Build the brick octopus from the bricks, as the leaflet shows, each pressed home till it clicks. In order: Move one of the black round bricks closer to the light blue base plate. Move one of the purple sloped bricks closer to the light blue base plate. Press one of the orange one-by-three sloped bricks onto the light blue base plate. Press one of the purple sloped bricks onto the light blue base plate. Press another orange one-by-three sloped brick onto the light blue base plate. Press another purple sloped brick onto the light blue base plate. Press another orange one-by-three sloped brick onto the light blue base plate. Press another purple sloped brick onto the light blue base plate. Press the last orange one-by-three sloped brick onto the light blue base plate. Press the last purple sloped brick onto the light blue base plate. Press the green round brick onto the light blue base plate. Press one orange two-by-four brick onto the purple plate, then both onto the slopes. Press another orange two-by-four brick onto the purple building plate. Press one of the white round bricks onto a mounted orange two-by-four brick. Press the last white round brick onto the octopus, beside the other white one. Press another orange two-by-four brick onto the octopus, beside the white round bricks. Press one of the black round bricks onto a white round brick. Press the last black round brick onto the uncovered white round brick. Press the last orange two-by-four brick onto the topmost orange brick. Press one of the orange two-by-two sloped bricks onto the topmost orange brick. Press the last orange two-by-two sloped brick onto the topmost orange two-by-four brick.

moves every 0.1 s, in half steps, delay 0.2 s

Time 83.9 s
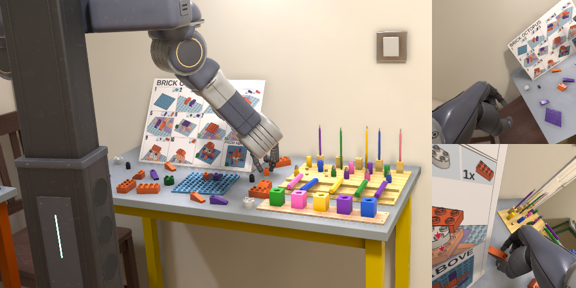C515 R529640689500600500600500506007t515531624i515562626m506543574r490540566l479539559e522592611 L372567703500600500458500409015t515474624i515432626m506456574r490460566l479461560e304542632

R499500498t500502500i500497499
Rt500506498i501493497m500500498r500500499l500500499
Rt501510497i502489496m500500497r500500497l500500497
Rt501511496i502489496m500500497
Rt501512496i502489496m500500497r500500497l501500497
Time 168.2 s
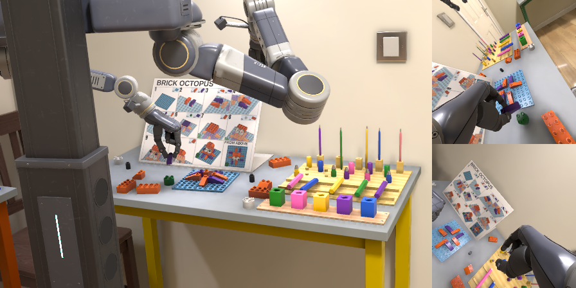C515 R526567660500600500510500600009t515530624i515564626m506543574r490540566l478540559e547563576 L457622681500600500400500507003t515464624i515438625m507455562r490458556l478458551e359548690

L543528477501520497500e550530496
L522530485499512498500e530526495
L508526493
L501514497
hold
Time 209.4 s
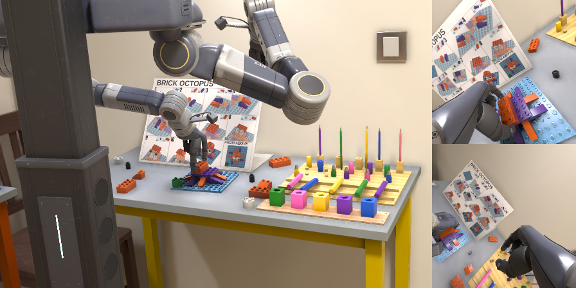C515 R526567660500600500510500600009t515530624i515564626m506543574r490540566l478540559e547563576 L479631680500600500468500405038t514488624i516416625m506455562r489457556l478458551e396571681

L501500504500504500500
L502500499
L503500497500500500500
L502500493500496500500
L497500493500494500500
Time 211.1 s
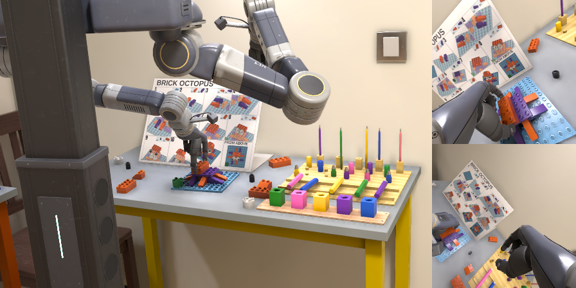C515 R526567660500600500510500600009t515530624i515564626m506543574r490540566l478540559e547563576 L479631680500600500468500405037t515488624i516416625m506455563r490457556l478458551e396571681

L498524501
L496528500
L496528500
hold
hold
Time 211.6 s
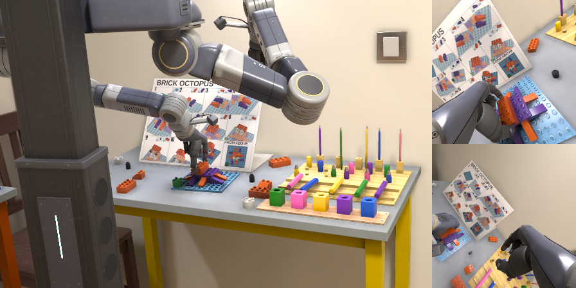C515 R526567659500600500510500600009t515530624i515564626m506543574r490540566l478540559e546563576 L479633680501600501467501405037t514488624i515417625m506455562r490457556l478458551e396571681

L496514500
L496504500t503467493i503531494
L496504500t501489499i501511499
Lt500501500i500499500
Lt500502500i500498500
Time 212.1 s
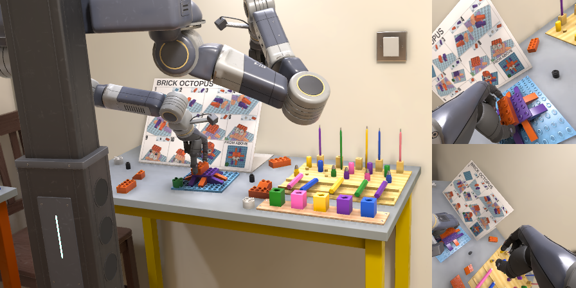C515 R526567660500600500510500600009t515530624i515564626m506543574r490540566l478540559e547564576 L479632681500600500467500405038t514489624i515417625m506455562r490457556l478458551e396571681

Lt500503500i500497500
L497502499t500503500i500497500
Lt500507500i500492500m500501505r500500503l501502504
Lt501505500i500495500m500501506r500501503l500501503
Li500499500m500499507r500502507l501502506
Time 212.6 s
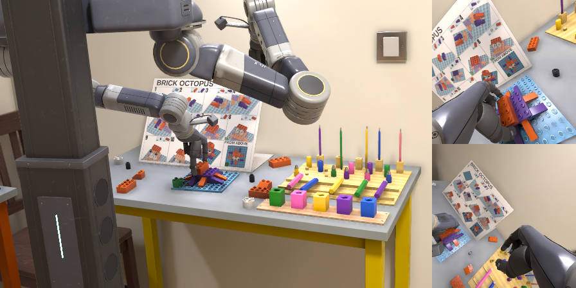C515 R526567660500600500510500600009t515530624i515564626m506543574r490540566l478540559e547563576 L479633681500600500468500405045t514493624i515412625m506455563r490457556l478458551e396571681

Lt501500500m500500506r500501504l500501503
Lm500500505r500500504l500500503
L497494499r500500502l501500502
L497486499m500500502r500500502l501500502
L497478499i500501500r500500502
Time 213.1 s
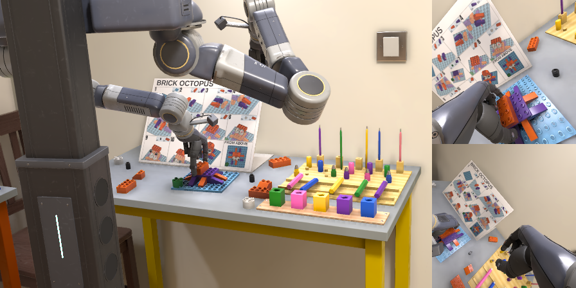C515 R526567660500600500510500600009t515530624i515564626m506543574r490540566l478540559e547563576 L479633680500600500468500405049t515497624i515409625m506456573r490459563l478460557e396571681

L497474499l500500501
L499470498e503484507
L497468499r500501501e505482509
L497472499
L497478499
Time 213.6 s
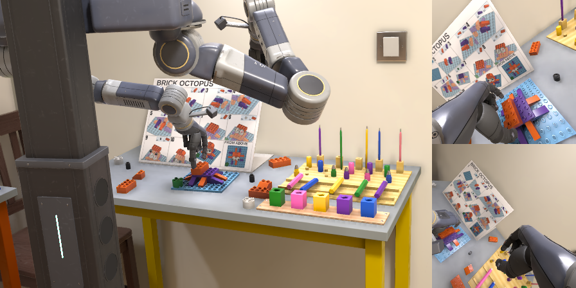C515 R526567660500600500510500600009t515530624i515564626m506543574r490540566l478540559e547563576 L479626681500600500468500405049t515497624i515410625m506456574r490459565l478461559e396569682

L484470498
L468464495t500502500i500498500
L439474492e452492514
L412490489e426500514
L399502488500502500500e410508507
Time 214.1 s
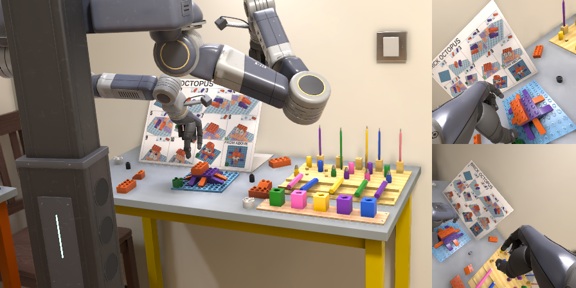C515 R526567660500600500510500600009t515530624i515564626m506543574r490540566l478540559e547563576 L474618680500600500467500405050t515498624i515409625m506456574r490460566l478461559e394566685

L395508485e406508500
L395510485e403502494
L396512487e399496490
L398512486500502500500e397488484
L401514487e400480479
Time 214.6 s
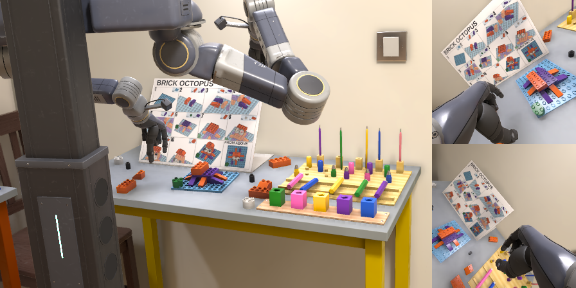C515 R526567660500600500509500600009t515530624i515564626m506543574r490540566l478540559e546563576 L446620676501600500467500406052t515499624i515408625m506456574r490460566l478461559e369567686

L417522489
L437530492
L462532495
L482528498
L493516498
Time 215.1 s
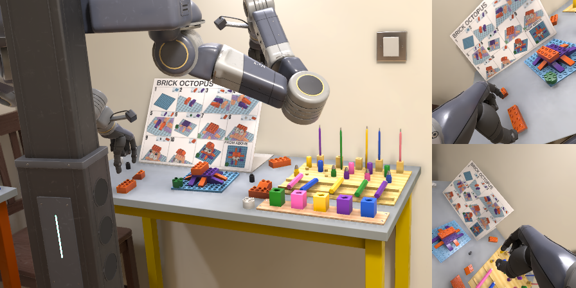C515 R526567660500600500510500600009t515530624i515564626m506543574r490540566l478540559e547564576 L424626673501600500466500406052t515499624i515408625m506456574r490460566l478461559e344563679

hold
L499500498
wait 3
L499512498
L499526498
L498532501501502502500e506506500
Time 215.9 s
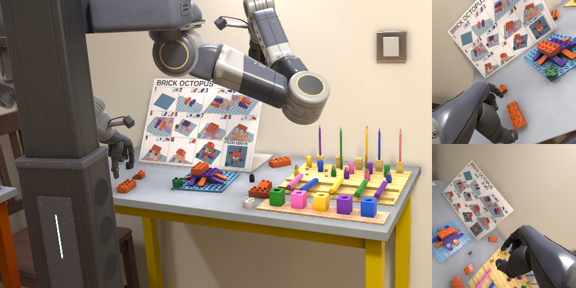C515 R526567660500600500510500600009t515530624i515564626m506543574r490540566l478540559e547563576 L423629673500600500466500406052t515499624i515408625m506456574r490460566l478461559e342564678

L497532499e507504502
L499528498500500500500e506510498
L499526498e503510497
L499518498
L497512499
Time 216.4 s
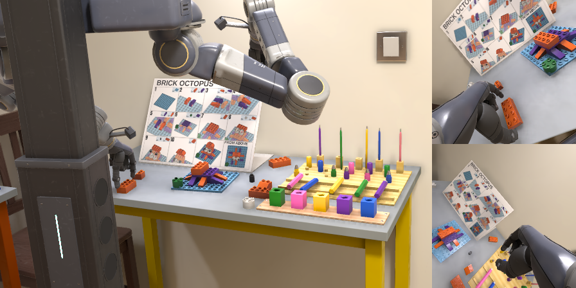C515 R526567660500600500510500600009t515530624i515564626m506543574r490540566l478540559e546564576 L423636673499600500465500406052t515499624i515408625m506456574r490460566l478461559e343566677

hold
hold
hold
Lt500493500i500507500
hold
L499500498t500493500i500507500
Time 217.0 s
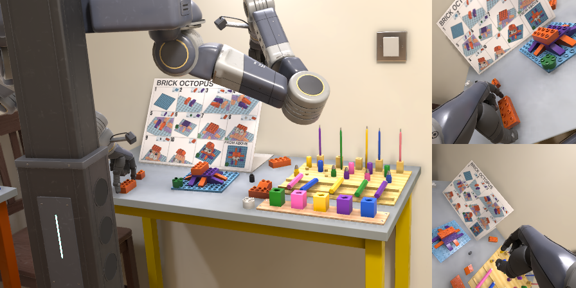C515 R526567660500600500510500600009t515530624i515564626m506543574r490540566l478540559e546563576 L423640674500600500465500406052t515499624i515408625m506456574r490460566l478461559e344567677

Lt500494500i500506500
Lt500494500i500506500
Lt501494500i501506500
Lt501487500i502512500m500500497r500500497l501500498
Lt501481499i502518499
Lm500500497r500500497l501499497
Li501519498m500500497r500500497
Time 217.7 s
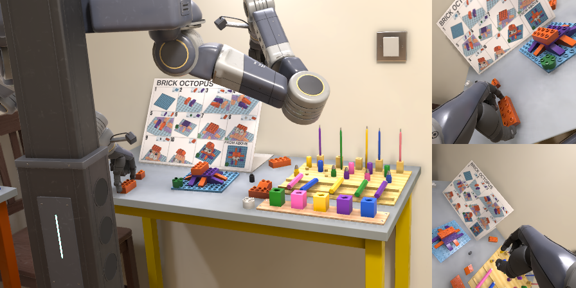C515 R526567660500600500510500600009t515530624i515564626m506543574r490540566l478540559e546563576 L423640673500600500465500406040t515491624i515417625m506456573r490460565l478461559e344568677

Lt501482498m500500497l500500498
Lm500500497r500500497l500500498
hold
Lm500500497r500499497l500499498
hold
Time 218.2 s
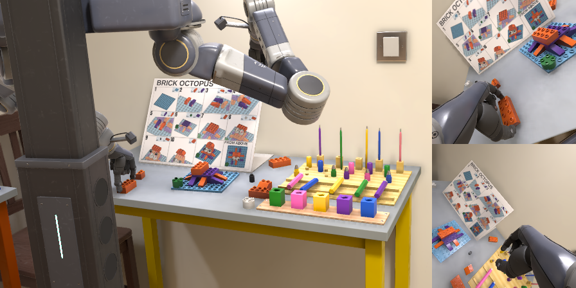C515 R526567660500600500510500600009t515530624i515564626m506543574r490540566l478540559e546563576 L423640673500600500465500406039t515490624i515417625m506456568r490460560l479460554e344568677

Lm500500497r500499498l500499498
L499502498
Lm500499498r500499498l500499498
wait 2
L497494499t502482498r499498499
L497486499
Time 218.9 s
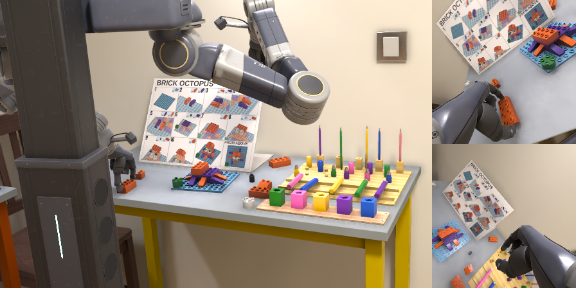C515 R526567660500600500510500600009t515530624i515564626m506543574r490540566l478540559e546563576 L423640673500600500465500406039t515490624i515417625m506455563r490458556l478458551e344568677

L499478498
L499472498
L497468499
L500464500
L508458499e509488512
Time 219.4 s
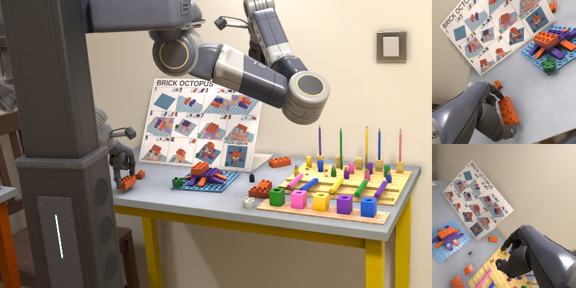C515 R526567660500600500510500600009t515530624i515564626m506543574r490540566l478540559e546563576 L423636673500600500465500406039t516490624i515417625m506455563r489457556l478458551e343566677

L523456500e526492518
L552460501e554510522
L579468504e581522522
L591478503e596524521
L596486504e600518515
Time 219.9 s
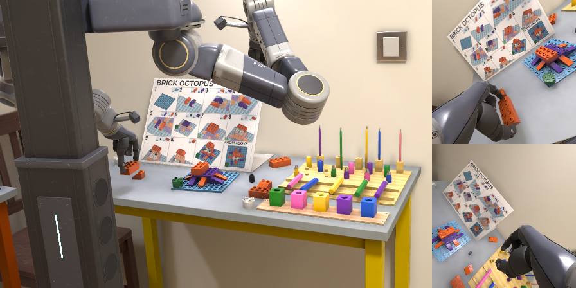C515 R526567660500600500510500600009t515530624i515564626m506543574r490540566l478540559e547563576 L427626674500600500465500406039t516490624i515417625m506455563r489457556l478458551e349565681

L598488503e601512510
L596488504e597504506
L596488504e594498500
L597488506e593492496
L597492506e589490491
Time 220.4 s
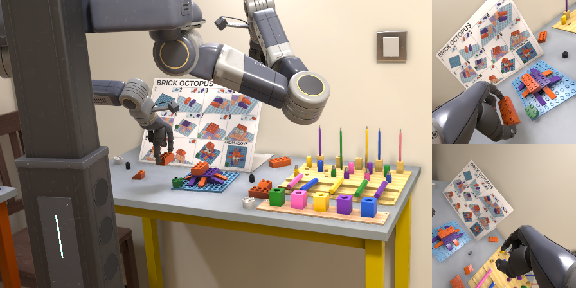C515 R526567660500600500510500600009t515530624i515564626m506543574r490540566l478540559e546563576 L456621675499600500465499406039t516490624i515417625m506455563r489457556l478458551e377569685

L594496504e584490485
L579506504e568492482
L558518501e551498482
L532524500
L511524502
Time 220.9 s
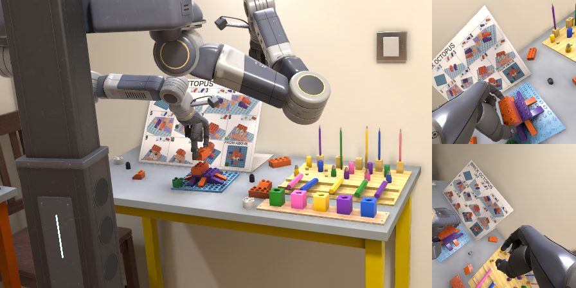C515 R526567660500600500510500600009t515530624i515564626m506543574r490540566l478540559e547563576 L481619677499600500465499406039t516490624i515417625m506455563r489457556l478458551e401567682

L501514502
L497504499
hold
hold
hold
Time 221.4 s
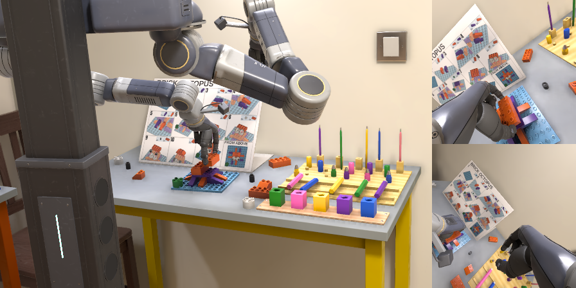C515 R526567660500600500509500600009t515530624i515564626m506543574r490540566l478540559e547563577 L488625678500600500465500406039t516490624i515417625m506455563r489457556l478458551e404568680

hold
L497498499
L497496499
hold
L497498499
Lt500482498
hold
L496502500
L494508500
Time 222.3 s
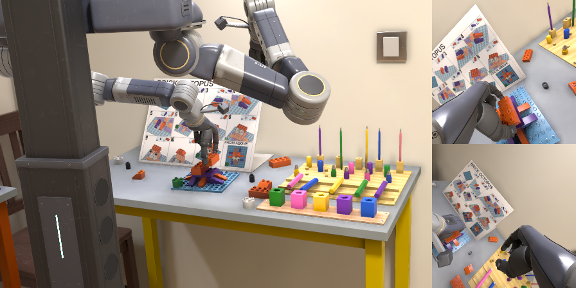C515 R526567660500600500510500600009t515530624i515564626m506543574r490540566l478540559e547563576 L488624678500600500465500406039t515490624i515417625m506455563r489457556l478458551e404568680

L494516500
L496522500
L496522500
L494514500
L494508500
